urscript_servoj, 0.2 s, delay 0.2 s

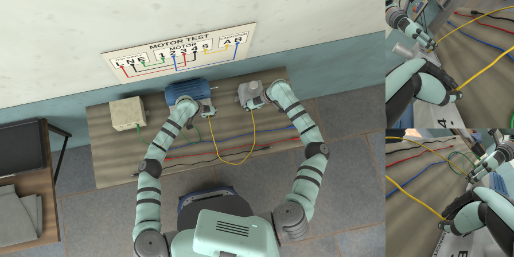R joints 52 51 -42 67 130 -92 -50, 531 -269 65, 0 0 -100, 0 100 0, 7, tips 13 29 105, 17 49 106, 4 49 106. L joints 68 10 -46 51 101 -78 -30, 540 -71 65, 0 0 -100, 0 100 0, 6, tips 16 -30 105, 17 -47 105, 3 -49 106. Torso joints 279. Base. Camera 196 33 1485, 21 -1 -98, -20 -98 -3
servoj([0.9029, 0.8968, -0.7314, 1.1646, 2.2698, -1.5981, -0.8759]) # right
rq_move(233) # right
set_thumb([0.013, 0.029, 0.105]) # right
set_index([0.017, 0.049, 0.106]) # right
set_middle([0.004, 0.049, 0.106]) # right
servoj([1.1844, 0.1752, -0.8074, 0.8916, 1.7647, -1.3700, -0.5174]) # left
rq_move(237) # left
set_thumb([0.016, -0.030, 0.105]) # left
set_index([0.017, -0.047, 0.105]) # left
set_middle([0.003, -0.049, 0.106]) # left
set_torso([0.279])
set_base([0.000, 0.000, 0.0000])

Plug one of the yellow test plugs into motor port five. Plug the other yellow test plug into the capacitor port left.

servoj([0.9041, 0.8956, -0.7318, 1.1619, 2.2697, -1.5989, -0.8765]) # right
rq_move(255) # right
set_thumb([0.014, 0.041, 0.101]) # right
set_index([0.017, 0.042, 0.103]) # right
set_middle([0.004, 0.044, 0.103]) # right
servoj([1.1862, 0.1737, -0.8062, 0.8850, 1.7656, -1.3701, -0.5216]) # left
rq_move(250) # left
set_thumb([0.013, -0.033, 0.104]) # left
set_index([0.017, -0.046, 0.105]) # left
set_middle([0.003, -0.048, 0.105]) # left
set_base([0.000, 0.000, 0.0002])
